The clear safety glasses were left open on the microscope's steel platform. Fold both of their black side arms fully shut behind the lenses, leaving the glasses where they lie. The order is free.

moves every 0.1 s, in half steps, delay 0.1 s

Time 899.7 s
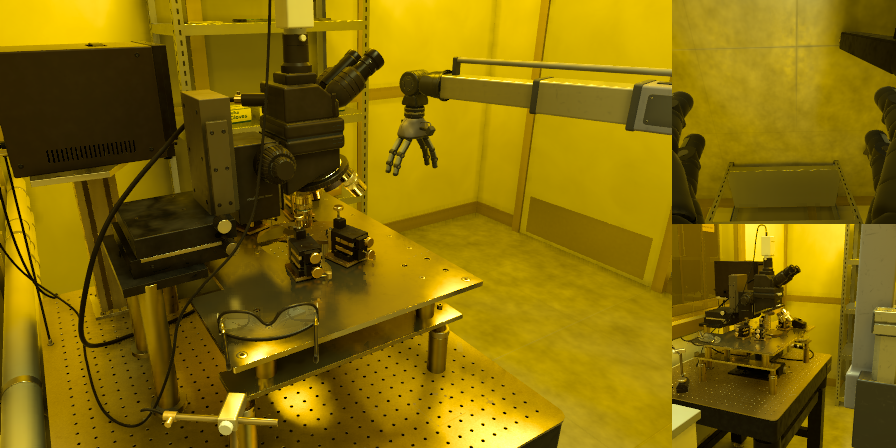C522 R558604625500600500413500450126t518426647i518574647m482574647r482426647e575542607

hold
R500494500
R500482500e500482500
R500464500e500468500
R500450500e500456500
R500442500e500454500
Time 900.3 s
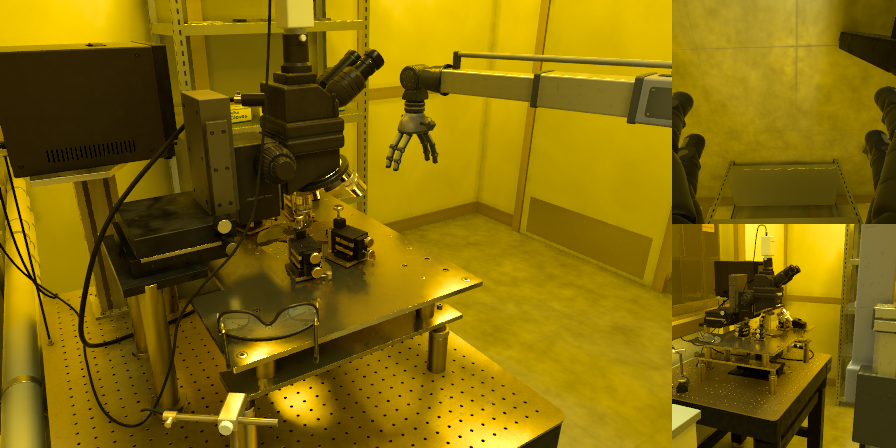C522 R558597625500600500413500450126t518426647i518574647m482574647r482426647e575536607

R500442500e500454500
R500444500e500456500
R500452500e500454500
R500468500e500468500
hold
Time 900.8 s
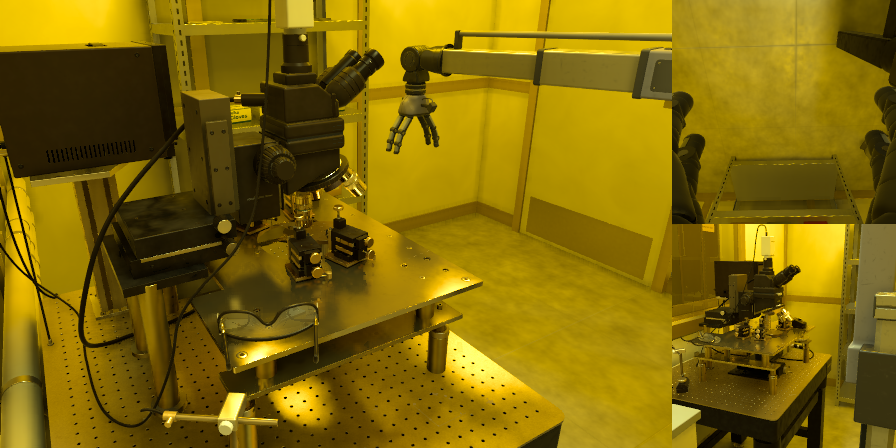C522 R558585625500600500413500450126t518426647i518574647m482574647r482426647e575524607

hold
hold
hold
R500500494
R499500476505502504500
R497498451509504511500
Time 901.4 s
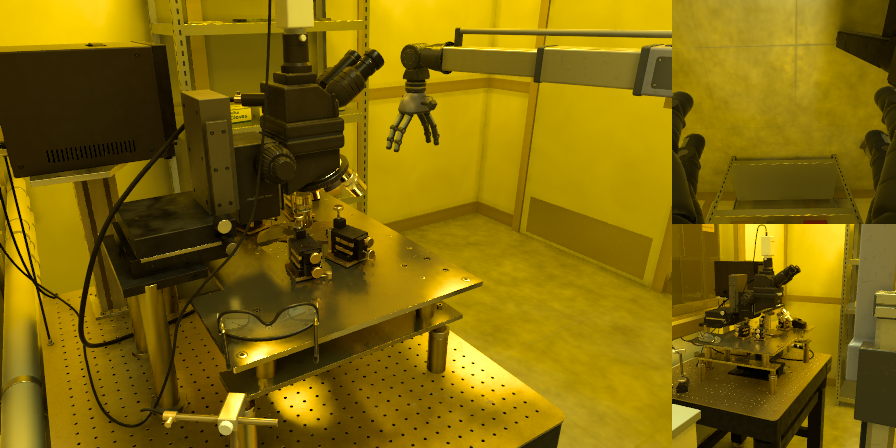C522 R557586624500600500413500450126t518426647i518574647m482574647r482426647e576524604

R500496419514506517500
R501494396516506521500
R503490385516506524500
R505488386515508526500
R506486385512508526500
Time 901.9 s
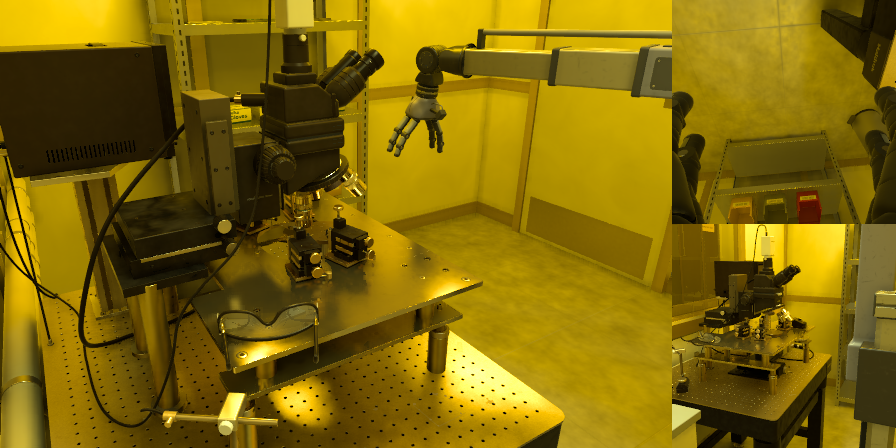C522 R556584600483597514411491454126t518426647i518574647m482574647r482426647e587524571

R506484387511508525500
R508482389508508525500
R509482390505506525500
R509482387502506523500
R509482390500506521500
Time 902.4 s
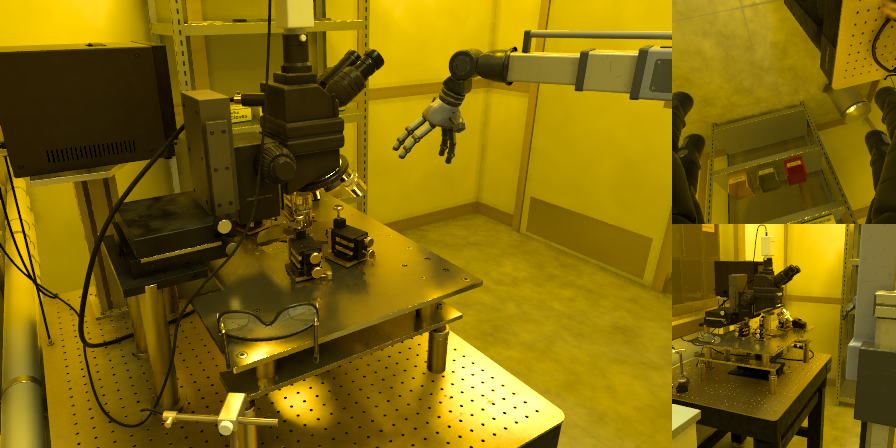C522 R557579570463590524412475459126t518426647i518574647m482574647r482426647e602524538

R509484390496508520500
R509486387495508519500
R506488387491508516500
R506492387488506514500
R505494389488506511500
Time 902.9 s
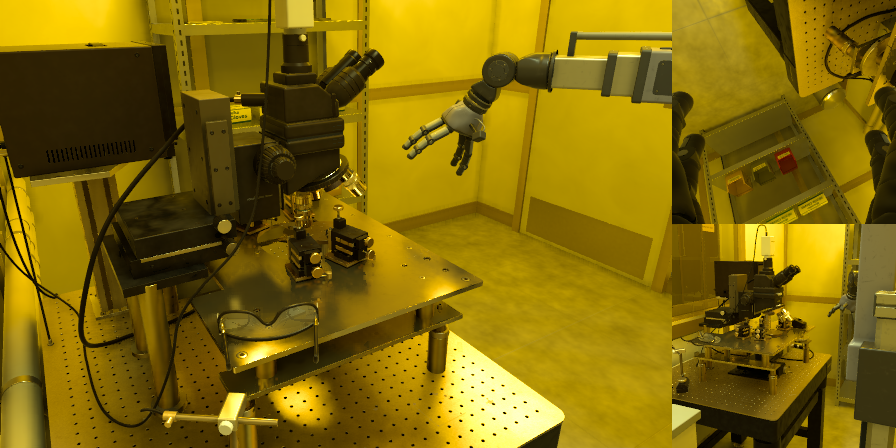C522 R558575540450583524415459467126t518426647i518574647m482574647r482426647e612524512

R502496389487508510500
R500498388484508507500
R502500389482508506500
R502502389481508504500
R502502386481508504500
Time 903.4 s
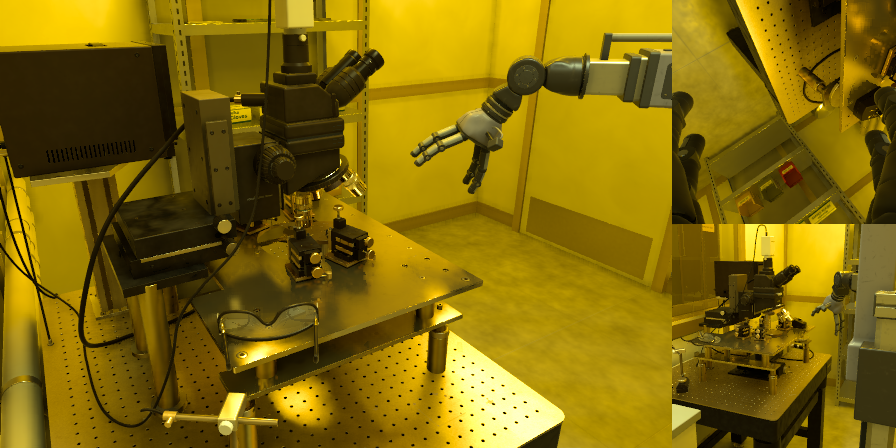C522 R558575510446582517416449480126t518426647i518574647m482574647r482426647e616524490

R500502388482508503500
R500502388480508502500
R500500388479508503500
R499500389479508503500
R499498387479508503500
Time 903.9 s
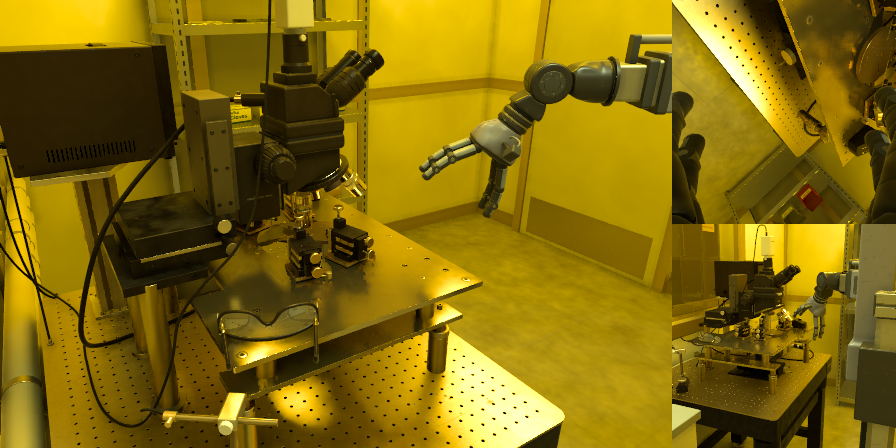C522 R558575480444583508417444496126t518426647i518574647m482574647r482426647e617524470

R498498388479506503500
R496496390479506503500
R492496391480506502500
R487496392482504503500
R479496391483502501500
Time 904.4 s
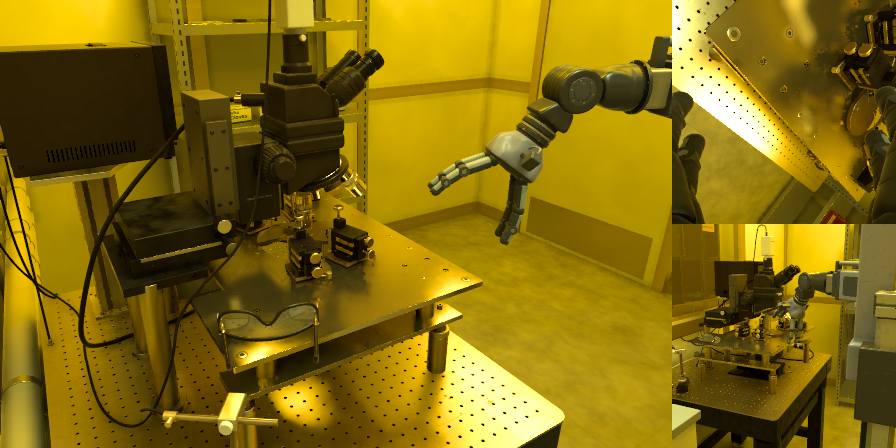C522 R556574450442581497419443512126t518426647i518574647m482574647r482426647e616524451

R470496393484500500500
R459498397486498498500
R448502404490498497500
R438504409491496495500
R428506415495494493500
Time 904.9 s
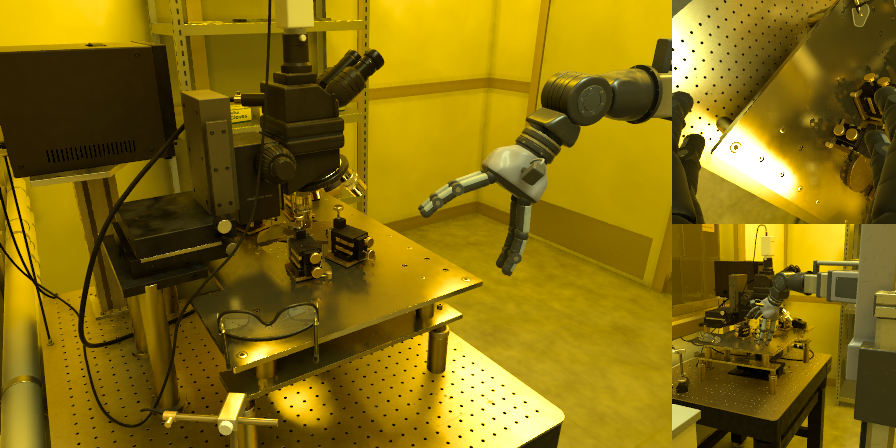C522 R546574424442581488419445519126t518426647i518574647m482574647r482426647e606524437

R418508420500492494500
R411508425504492493500
R411510432504492493500
R408510435505490491500
R405510438506490492500
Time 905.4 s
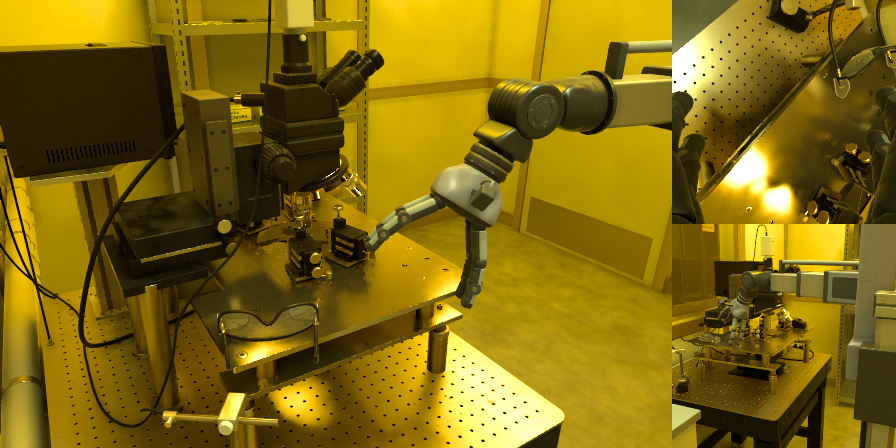C522 R522576402449585485414451513126t518426647i518574647m482574647r482426647e574524417

R403510442506490492500
R401510443508488491500
R400510445508488491500
R406510447508490491500
R422508455506492492500
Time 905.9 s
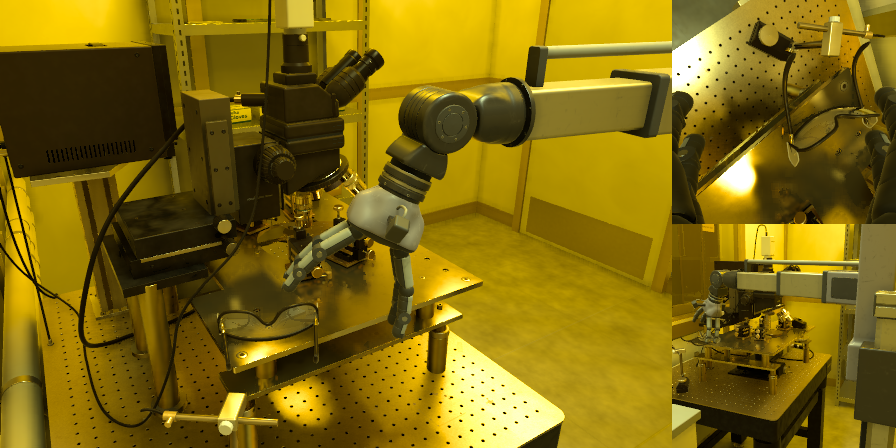C522 R496579387458590486409458501126t518426647i518574647m482574647r482426647e543524402

R443504468504492495500
R472502484
R491500495
hold
hold
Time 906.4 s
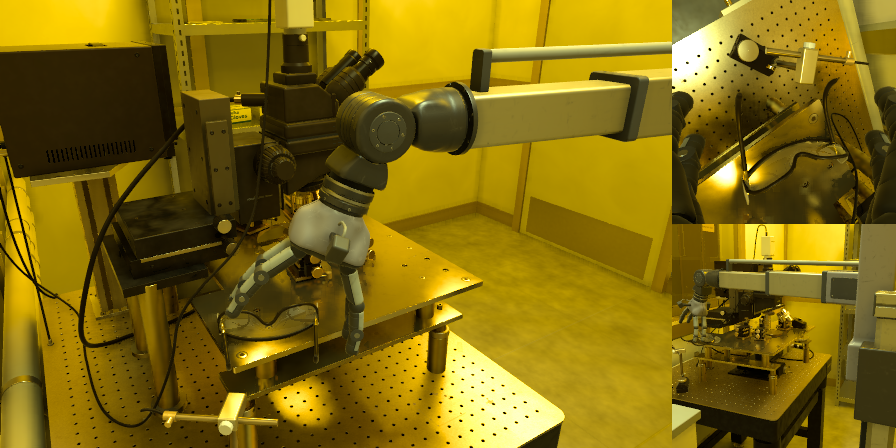C522 R486580382462591487408461496126t518426647i518574647m482574647r482426647e533524398

R494506498504500493500
R488514495507500485500
R479518490509498476500
R475520487511498468500
R472518487513498463500
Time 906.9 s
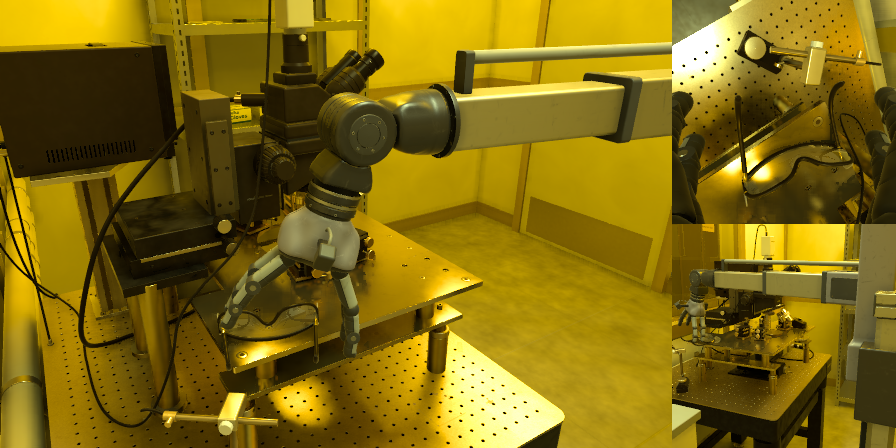C522 R483583381474596491404473493126t518426647i518574647m482574647r482426647e521524393

R472514487514498465500
R478506489510498472500
R485500493507500480500
R493500496505500488500
hold
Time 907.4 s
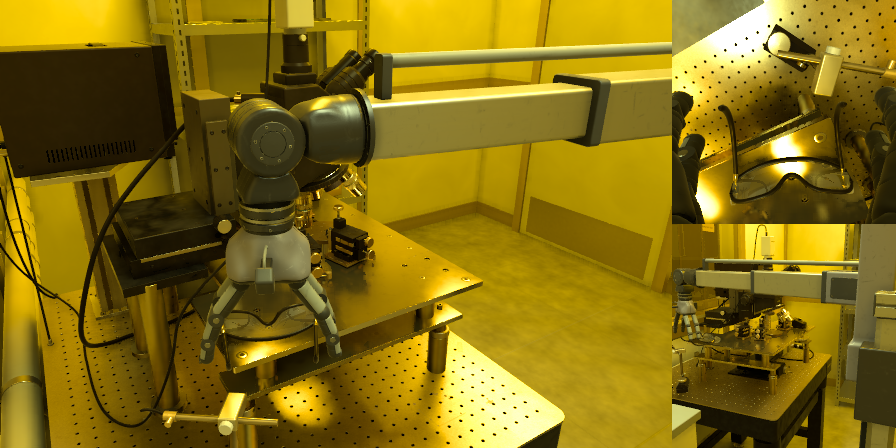C522 R478586378499600500400499491126t518426647i518574647m482574647r482426647e502524387

hold
hold
R500504500
R500518500e502518501
R500534500e502534501
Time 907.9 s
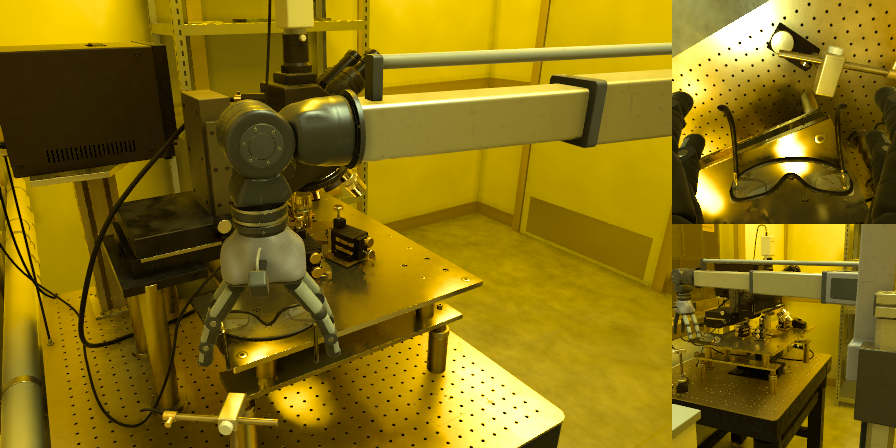C522 R478587378500600500400500491126t518426647i518574647m482574647r482426647e502526386

R500544500e502542501
R500538500e500538500
R500524500e500524500
hold
hold
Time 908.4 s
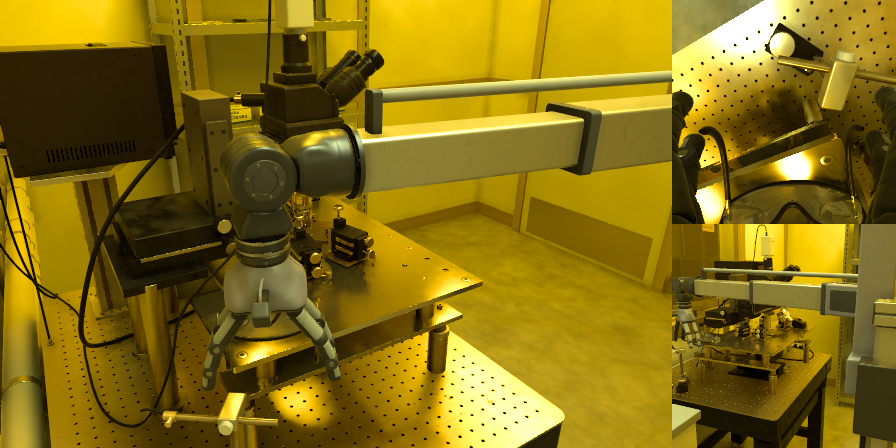C522 R478595378500600500400500491126t518426647i518574647m482574647r482426647e502533386

hold
R501500498t500502501i500497501m500497501r500503501
R503500497t500508503i500488504m500488504r500512504
Rt500505500i500496500m500496500r500504500
Ri500498499m500498499r500502499
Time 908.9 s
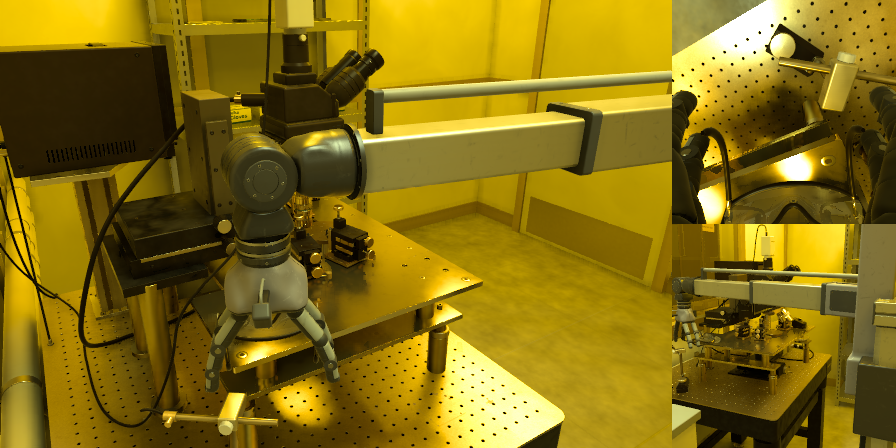C522 R479595378500600500400500491118t518432649i518566649m482566649r482434649e502533386

Rt500504500i500493501m500493501r500507501
Rt500516503i500474503m500474503r500526503
Rt500501500i500498500m500498500r500502500
Rt500497498i500507497m500507497r500493497
Rm500514496r500486496
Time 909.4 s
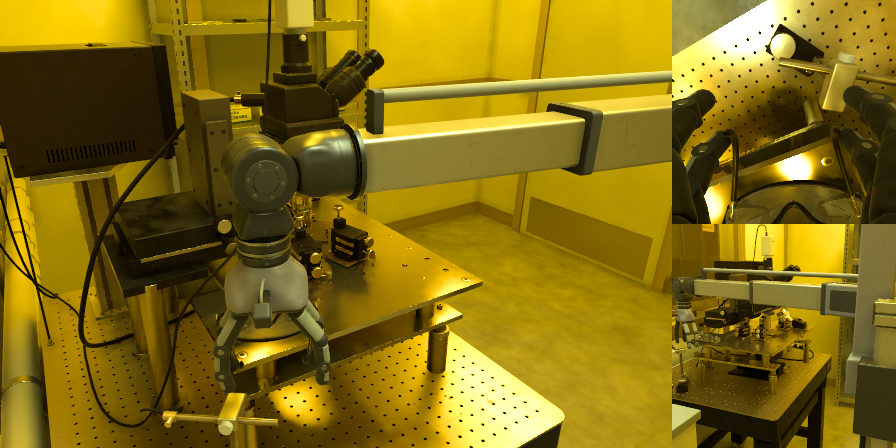C522 R479595378500600500400500491100t518439649i518555650m482555650r482445650e502533386

Rt500499498i500505497m500505497r500495497
Rt500504500i500498500m500498500r500502500
R498500499t500504500i500499500m500499500r500501500
Rt500505500i500498500m500498500r500502500
Rt500509501i500491502m500491502r500509502
R500500500500502500500t500502500i500496500m500496500r500504500
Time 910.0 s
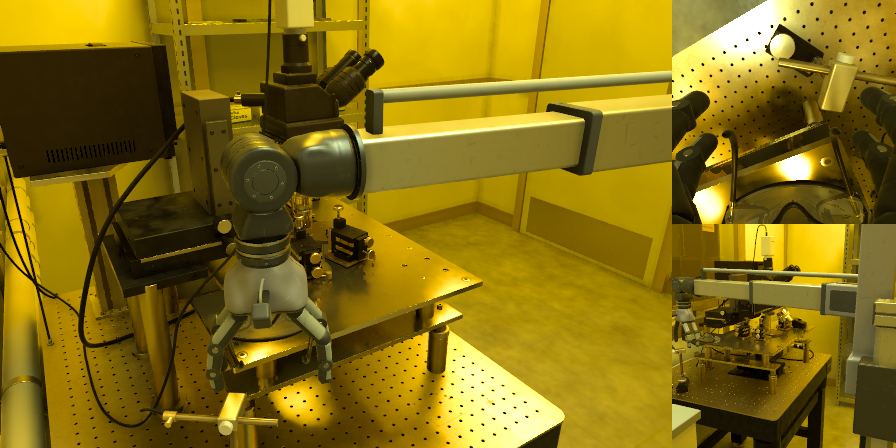C522 R479595378500600500400500491106t518440647i518562647m482562647r482438647e502533386

Rt500501499i500497499m500497499r500503499
Ri500499499m500499499r500501499
Rt500501499i500498499m500497499r500503499
R499500502t500503500i500496500m500496500r500504500
R499500502500502500500t500504501i500496500m500495500r500505500
Rt500504501i500495500m500495500r500505500
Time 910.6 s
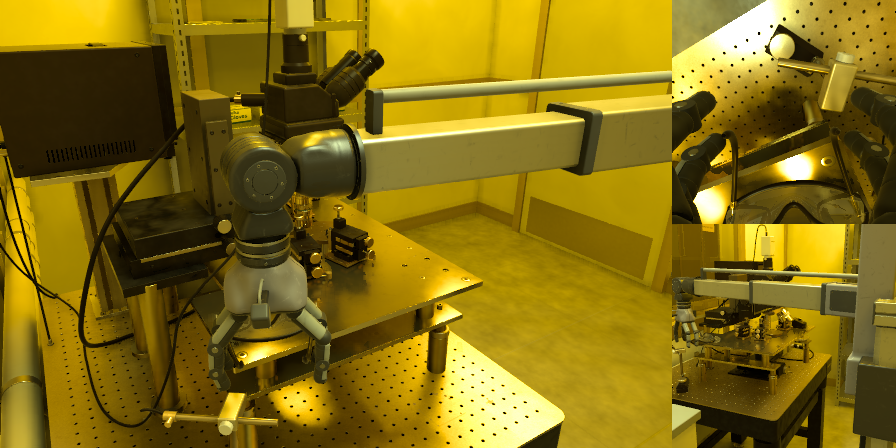C522 R478595378500600500400500492095t518444646i518555647m482555647r482445647e502533386

Rt500503500i500495500m500495500r500505500
R499500502t500502500i500495500m500495500r500505500
R499500502500502500500t500504500i500495500m500495500r500505500
Rt500503500i500495500m500495500r500505500
Rt500505500i500495500m500495500r500505500
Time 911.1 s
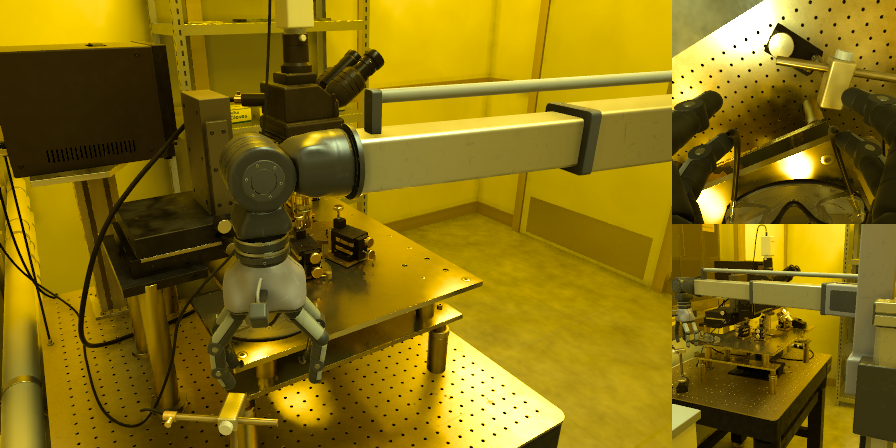C522 R478595378500600500400500493084t518449647i518549647m482549647r482451647e502533386

R499500502t500503500i500495500m500496500r500504500
R499500502500502500500t500505500i500495500m500495500r500505500
R499500502t500503500i500496500m500495500r500505500
R499500502500502500500t500505500i500495500m500495500r500505500
Ri500496500m500495500r500505500
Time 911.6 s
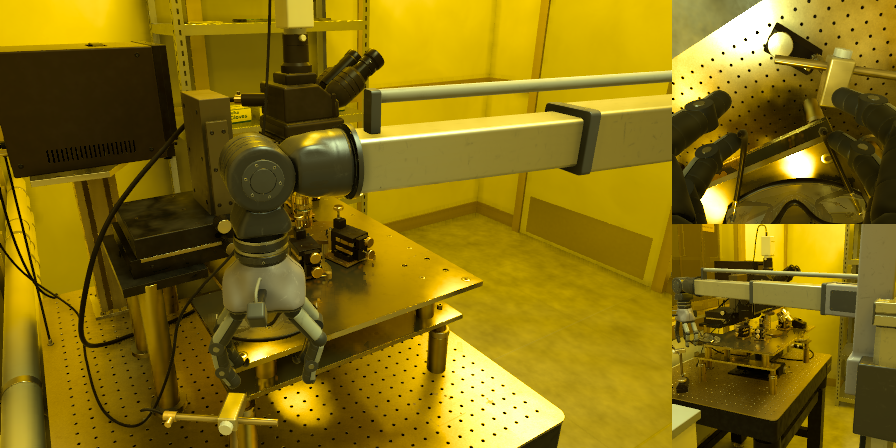C522 R478595379500600500400500494070t518455647i518542647m482542647r482458647e502533387

R499500502500502500500t500505500i500495500m500495500r500505500
Rt500505500i500495500m500495500r500505500
R499500502500502500500t500505500i500495500m500495500r500505500
Rt500505500i500495500m500495500r500505500
R499500502500502500500t500505500i500495500m500495500r500505500
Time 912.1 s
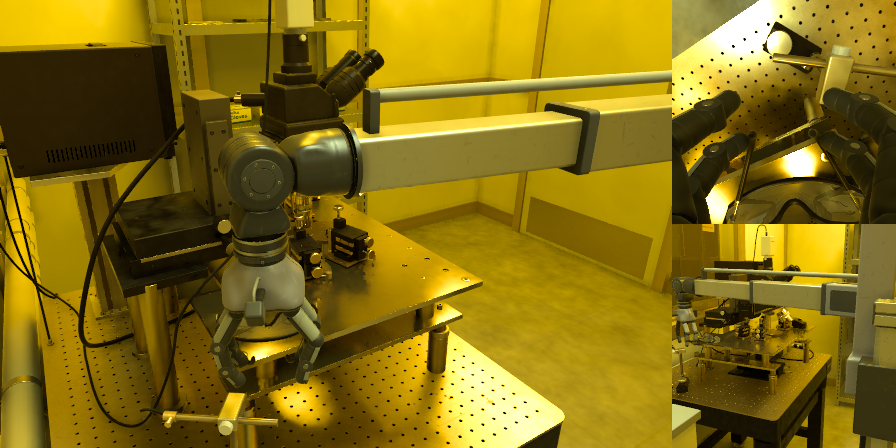C522 R478595379500600500400500496056t518463647i518535647m482535647r482465647e501533387

R500500503t500505500i500496500m500495500r500505500
R500500503500502500500t500505500i500495500m500495500r500505500
R499500502500502500500t500505500i500496500m500495500r500505500
R497500503500502500500t500505500i500495500m500495500r500505500
R497500503500504500500t500505500i500496500m500495500r500505500
